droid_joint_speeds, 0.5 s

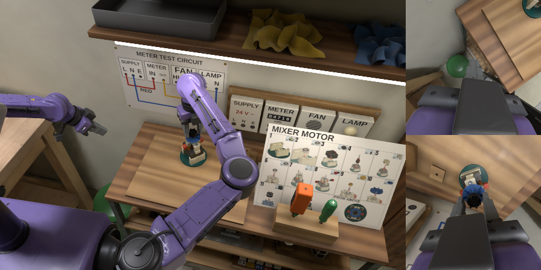R joints 94 44 94 80 -48 -120 -135, 584 -257 157, 0 0 -100, -52 86 0, 40. L joints 125 36 47 106 -62 -38 19, 560 84 127, 36 -40 -84, -75 -66 0, 0. Torso joints 744. Base. Camera -128 -403 947, 66 10 -74, 16 -99 0

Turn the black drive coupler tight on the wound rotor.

[-0.05, 0.00, 0.02, 0.00, -0.06, 0.04, 0.09, 1.00, -0.02, -0.01, 0.00, -0.01, -0.01, 0.02, 0.00, 1.00, 0.007, 0.000, 0.000, 0.000]
